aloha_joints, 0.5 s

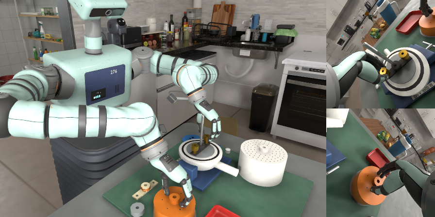R joints 88 62 -80 102 -142 75 -131, 584 -177 68, 0 1 -100, 100 1 0, 35, tips 12 15 105, 20 63 105, 5 63 106. L joints 81 42 -57 108 87 -116 113, 528 60 111, 0 0 -100, -100 0 0, 14, tips 12 -25 104, 20 -53 106, 5 -51 105. Torso joints 238. Base. Camera 848 -534 491, -59 70 -40, 76 65 0
[1.406, 0.730, -0.988, 1.886, 1.521, -2.016, 1.981, 0.17, 0.012, -0.025, 0.104, 0.020, -0.053, 0.106, 0.005, -0.051, 0.105, 1.542, 1.076, -1.391, 1.782, -2.487, 1.304, -2.293, 0.44, 0.012, 0.015, 0.105, 0.020, 0.063, 0.105, 0.005, 0.063, 0.106, 0.238, 0.000, 0.000, 0.000]

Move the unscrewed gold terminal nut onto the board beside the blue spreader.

[1.413, 0.731, -0.986, 1.884, 1.530, -2.019, 1.981, 0.01, 0.014, -0.034, 0.103, 0.019, -0.047, 0.105, 0.005, -0.047, 0.104, 1.542, 1.076, -1.391, 1.782, -2.487, 1.304, -2.293, 0.44, 0.012, 0.015, 0.105, 0.020, 0.063, 0.105, 0.005, 0.062, 0.105, 0.238, 0.000, 0.000, 0.000]
